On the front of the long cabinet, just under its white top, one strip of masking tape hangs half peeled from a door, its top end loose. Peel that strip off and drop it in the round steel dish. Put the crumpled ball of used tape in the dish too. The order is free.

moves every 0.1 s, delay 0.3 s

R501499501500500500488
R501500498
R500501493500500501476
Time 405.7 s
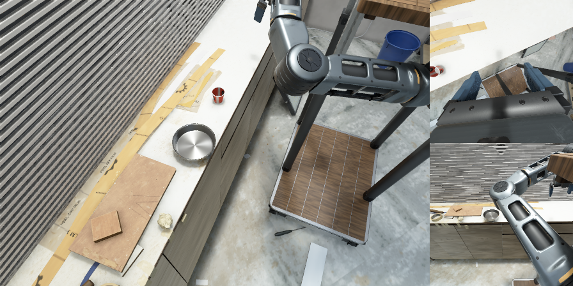C556 R544633479493593537559474577094e550610374

R497505483500499502500
R494509473500498503464
R491514461501498505500
R489517452501498506470
R487519446501497506500e511520444
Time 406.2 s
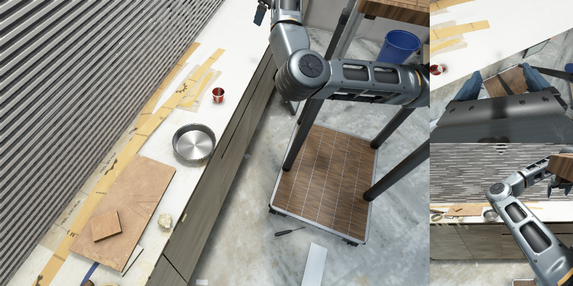C556 R542635474491592537558475577084e550611370

R487520444501497506500e515524444
R486521444501497506500e519525445
R486521444500497506500
R486520444500498506500
R486520443501498507500
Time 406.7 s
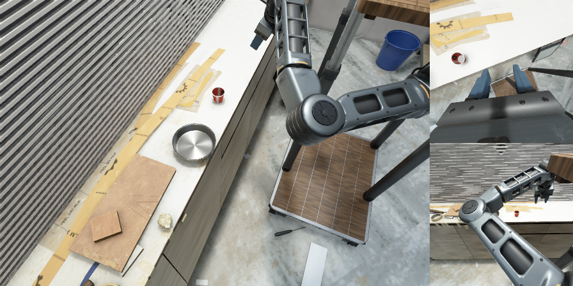C556 R535646447479590539557479579050e554620343

R486520443501497507500
R486520443501497506500
R486520444501497506500
R486520444501497506500e543528463
R486520444500497506500e544530468
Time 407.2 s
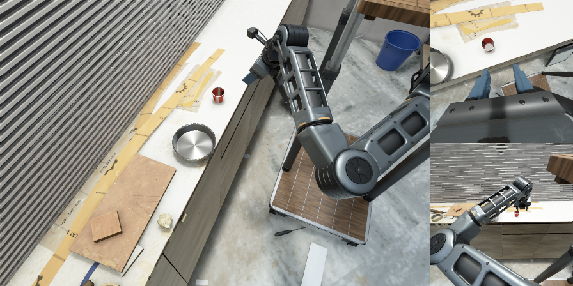C556 R527657417467586539555485582050e570632315

R486520443501497507500e546528472
R486520443501497507500e547526475
R486520443501497507500
R485520444501497506500
R486520444501497506500
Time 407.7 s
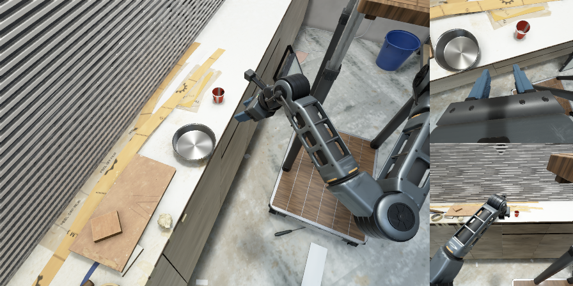C556 R519669386455580539553489584050e592647296

R486519443501497506500
R485519443501497507500
R485519443501497507500
R486520443501497507500
R486520443501497507500
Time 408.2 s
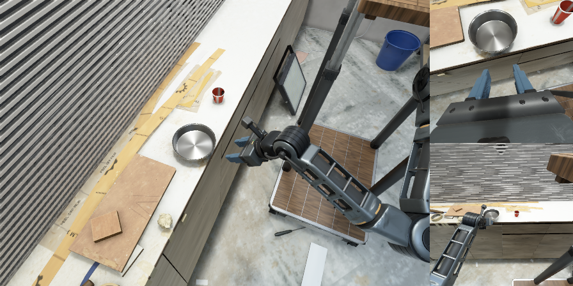C556 R510680356444574538549493587050e615659288

R485520444501497506500
R483520448501497506500
R482520453500497506500
R481520463500497505500
R480519475500497504500
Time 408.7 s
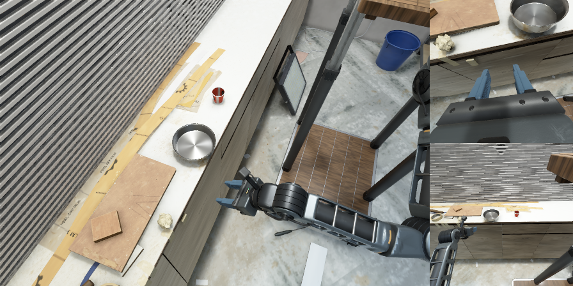C556 R502691325434566537546497589050e627668287

R477519486501498504500
R474519494501498504500
R476517499500498504500
R482512504
R489506505500499502500
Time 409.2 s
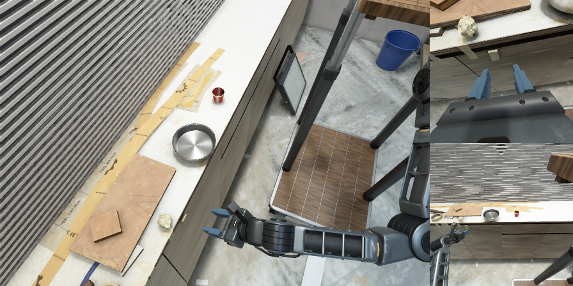C556 R491703310428560535543499590050e624674291

R494502503
hold
hold
hold
hold
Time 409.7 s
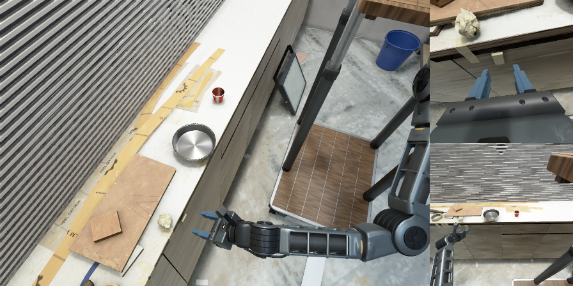C556 R484708311425557534541500591050e618677295

hold
R501497501
hold
R501497501
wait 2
R500499501500500500496
R497502502
R493505504500500500496
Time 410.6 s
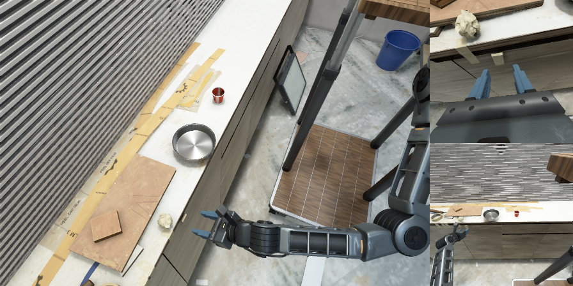C556 R484708311425557534541500591050e618677295

R488508505
R486510505
R485511505500500500496
R485511505
R487509505499500500496
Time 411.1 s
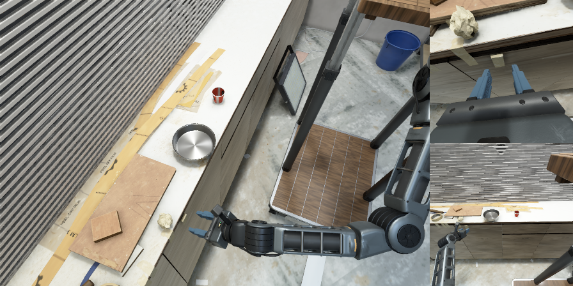C556 R480711312425557534541500591046e615677297

R491507504
R495503502
R499500500500500501496
hold
R501498501500500500496
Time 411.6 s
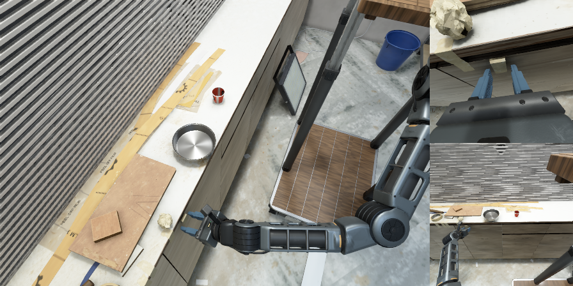C556 R474717314425557534541500591042e607677301

hold
R501498501500500500496
hold
R500498500500500500496
hold
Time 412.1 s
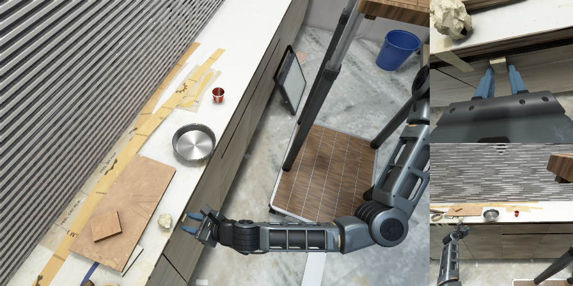C556 R473717314425557534541500591030e607678301

R500498501500499500496
hold
R501498500500500500496
R501498500500500500505
hold
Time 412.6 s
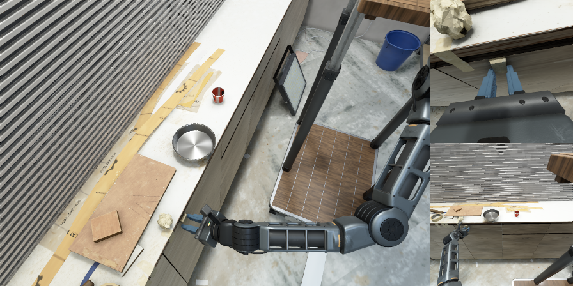C556 R473717314425557533541500591026e607678301

hold
R504500499
R507502497
R512506495
R514506495
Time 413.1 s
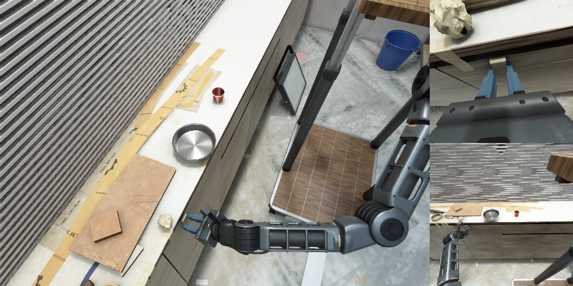C556 R473717314425557534541500591026e607678301

R515506495
R515506495
R512505496
R509503497
R505501499
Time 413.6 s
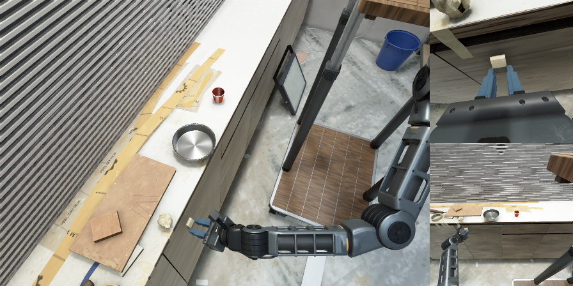C556 R480720311425557533541500591026e613680300

hold
hold
hold
R502493502
R503486504
R505474507
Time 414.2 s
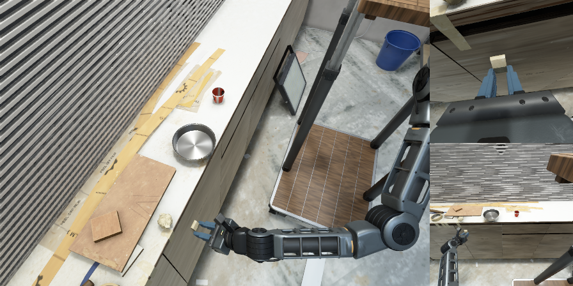C556 R483722310425557533541500591026e616682300

R506463510
R508453511e507487488
R509448514
R508446518
R507447522
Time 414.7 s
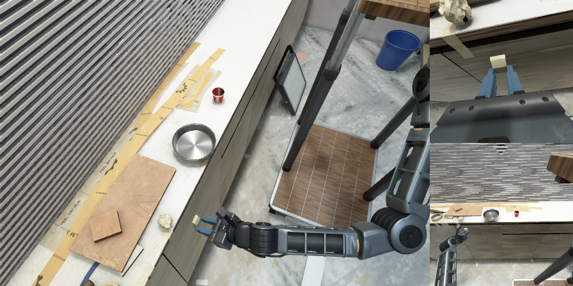C556 R484713312425557533540500591026e619679296

R504452529500500499500
R501458536499499499500
R497467544499499498500
R494476549499498498500
R490486553499498498500
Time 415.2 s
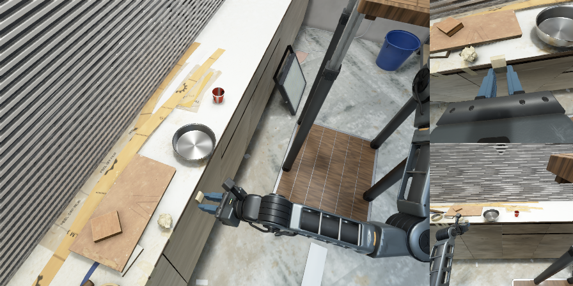C556 R488686322425557533540500592026e620669290

R488494554499498498500
R487500555499498498500
R487503553499497498500
R488503550499497498500
R489503544499498498500
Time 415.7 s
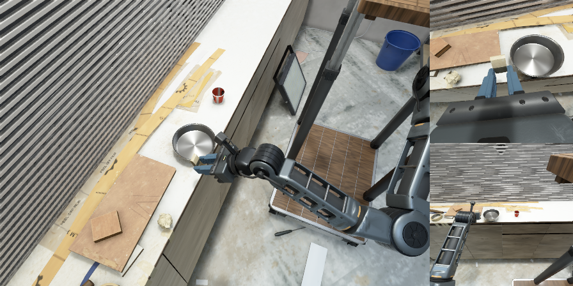C556 R484676348426561529537500593026e606663293

R492502533
R495501523500499499500
R497500513
R499499508
R500498503
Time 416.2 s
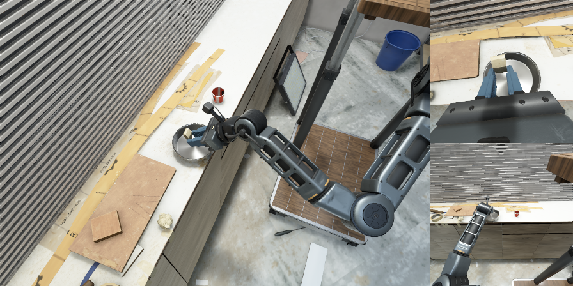C556 R478678372427564526534500594026e590663304

hold
hold
hold
R500503501
R498509502
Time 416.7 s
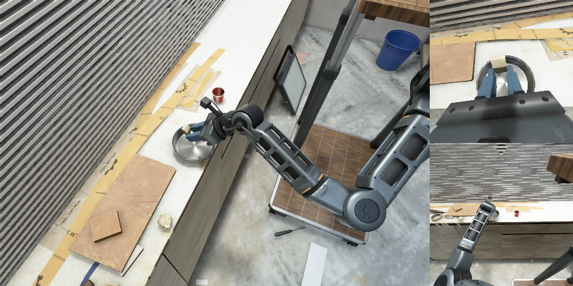C556 R477678376427564525533500594026e587663306

R496516503
R495520503499500500518
R496518503
R498512502500500500500
R499506501
hold
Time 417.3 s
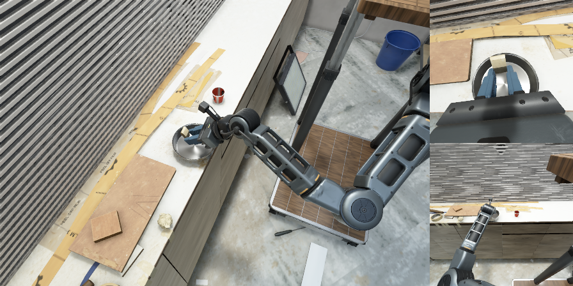C556 R475685376428564525533500594026e587666308

R501498501
hold
hold
hold
hold
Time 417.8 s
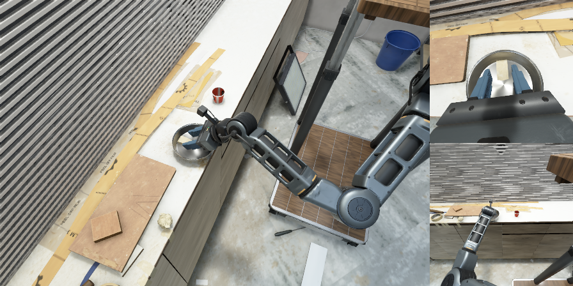C556 R474689377428564525533500594044e587668309

R502493499
R505487497
R508476492
R511468486500500500512
R509467476500500501500
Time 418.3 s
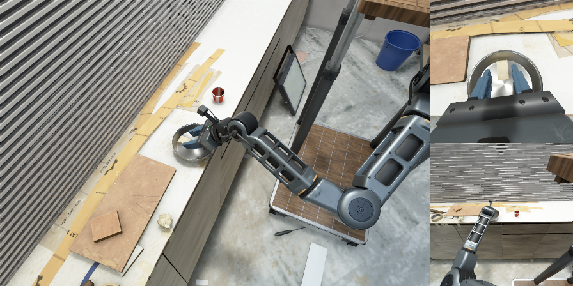C556 R475687376428564525533500594044e587668309

R505473464501499502524
R499484455501499503500
R494494448501499503525
R491500446501499503500
R491502446501499503500
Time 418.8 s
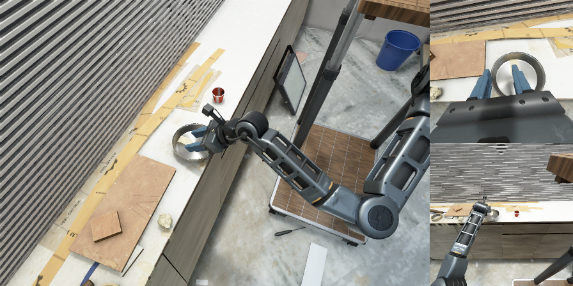C556 R478674363426563525532500595050e592662302

R491502446501499503500
R491502446501499503500
R490504447501499503500
R490507448501499503500
R490509454
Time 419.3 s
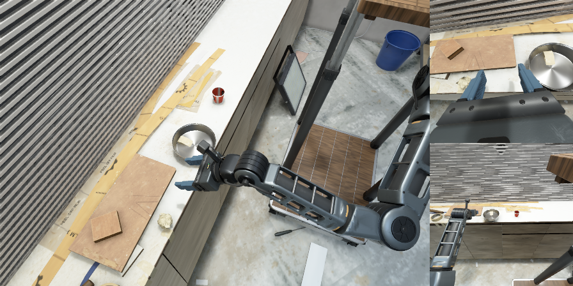C556 R473675335423558525531500595070e601661295

R491509461
R493507472500500501500
R495505482
R497503491
R499501496499499500500
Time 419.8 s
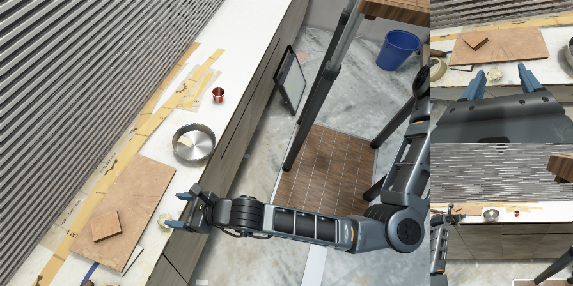C556 R467680310421556525530500595070e603661294

hold
R501498500
hold
hold
R499501501500500500497
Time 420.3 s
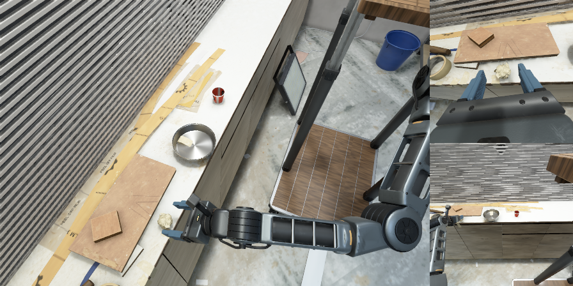C556 R466682306420555524529500596070e602661294

R496505502
R492510503
R489514504500500500497
R487517504
R488517503500500500497
R491512503
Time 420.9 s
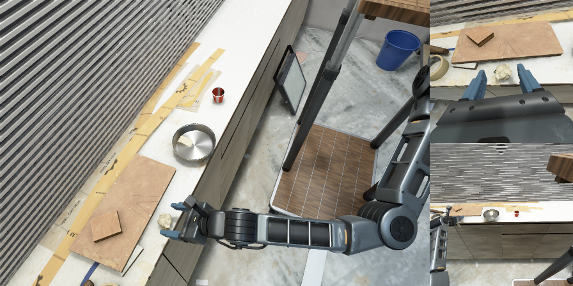C556 R464685307421555525530500596064e600662296

R495507502500500501497
R498502501
R500499501500500500497
hold
R501499501500500500497
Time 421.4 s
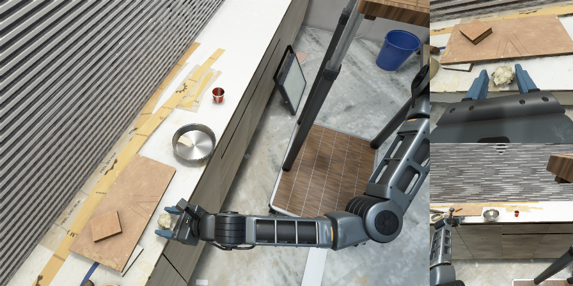C556 R459693308420555525530500595058e595664300

hold
R501498501500499500497
hold
R500498500499500500497
R500498500
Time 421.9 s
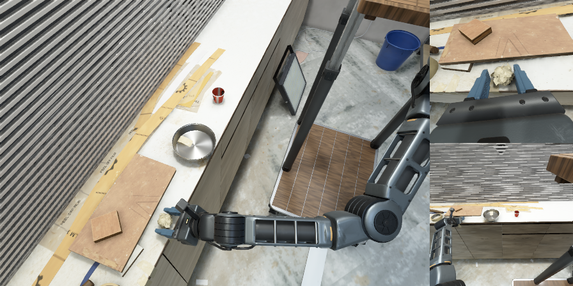C556 R458693308420555525530500595049e595664301

R501498501500500500497
hold
R501497501500500500497
R501493503
R502487505
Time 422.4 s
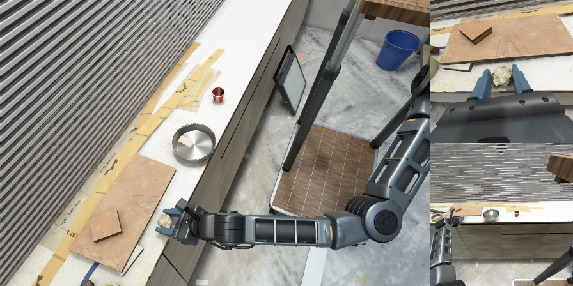C556 R458693308420555524529500596044e595664300

R504478509
R506471515
R509468527
R512470537500501499500
R515479544499501498500
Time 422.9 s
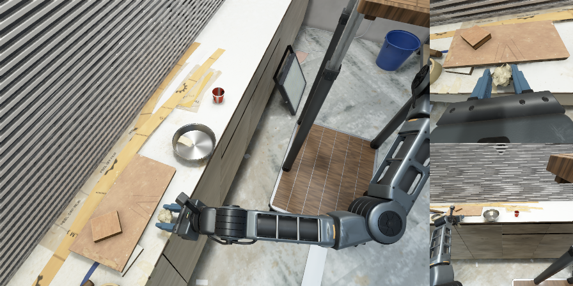C556 R459687310420555524529500596044e596662299

R516489548499501497500
R516497551499501497500
R517500551499501497500
R517501551e496509507
R517501551500501497500e494510509
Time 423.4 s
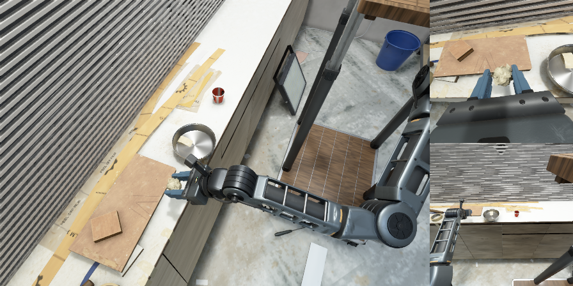C556 R466676331422558524530500595044e598658296

R517502550500502497500
R516501549499501497500
R515501545499501498500
R513500539499501498500
R510500529
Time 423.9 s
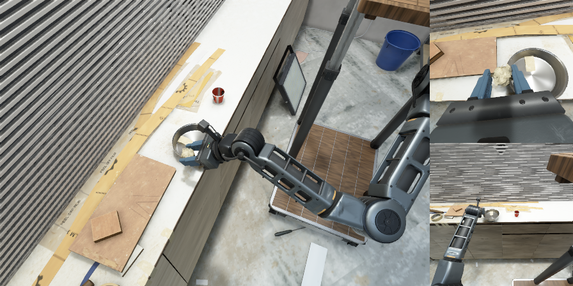C556 R475678358425562525532500595044e595662299

R507500521
R505500512500501499500
R503498506
hold
R501498502
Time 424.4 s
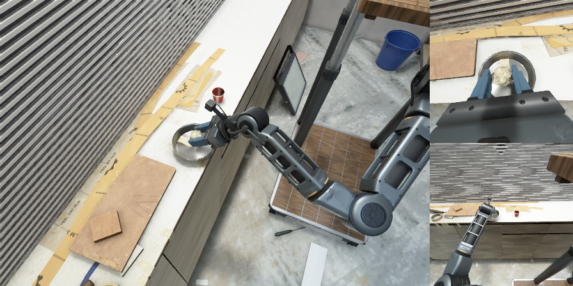C556 R480679374427564525533500594044e591664304

hold
hold
R499504501
R498510501
R497516502
R496519502500499500516
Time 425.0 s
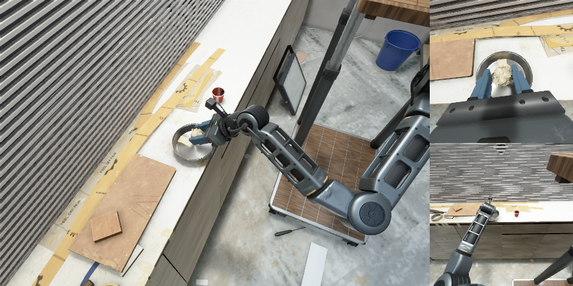C556 R481679375428564526533500594044e590664304

R496518502
R497513502
R499506501
hold
hold
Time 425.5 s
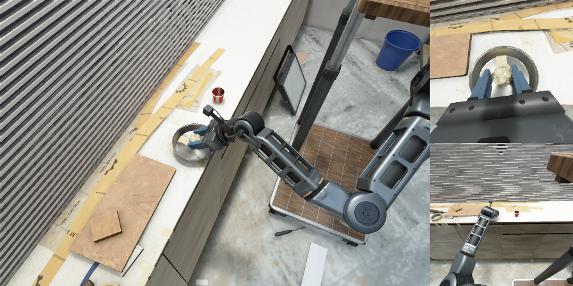C556 R478687375428565525532500595047e590668307

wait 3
R503494500
R505488500
R509478498
R513470495500500500512
R519463490
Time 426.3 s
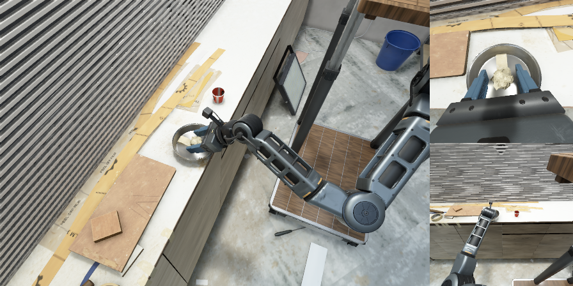C556 R478689375428564525532500595060e591669307

R523460487500501500524
R524464485e514481480
R522471485499500500534e515485482
R516480489e511489488
R510487495500500500500
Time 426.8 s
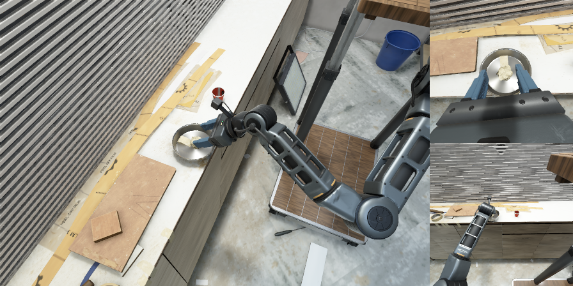C556 R486673371428564525533500594060e594663301

R504493498
hold
hold
hold
hold
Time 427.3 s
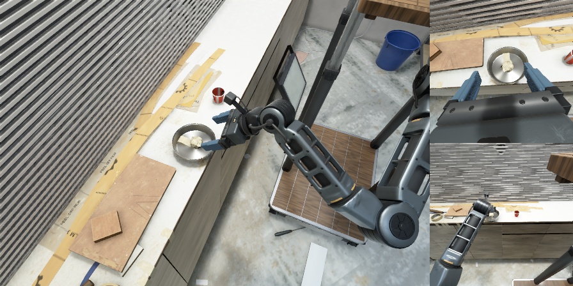C556 R493664366428564525533500594094e598657295

R501499501
hold
hold
hold
hold
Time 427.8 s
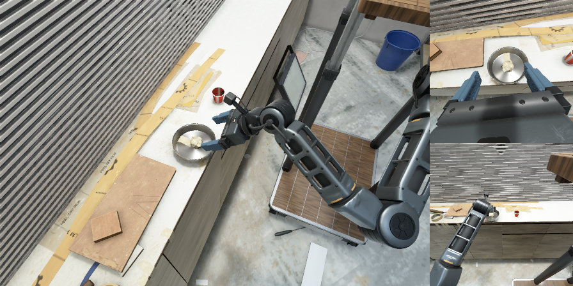C556 R493664366428564525533500594094e598657295

hold
hold
hold
hold
hold
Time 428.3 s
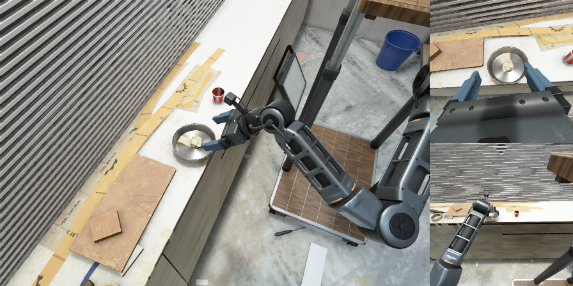C556 R493664366428564525533500594094e599658295

done
